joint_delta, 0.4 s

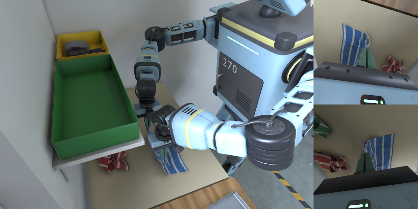R joints 93 20 -102 86 83 -74 -20, 473 -71 899, 0 1 -100, -100 3 0, 3. L joints 98 24 -109 90 87 -70 -24, 471 112 901, -1 0 -100, 100 -1 -1, 2. Torso joints 502. Base. Camera 669 521 1553, -29 -71 -65, -93 36 1

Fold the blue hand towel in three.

R505500505490508494478498 L500496503492502498506498 B500500500
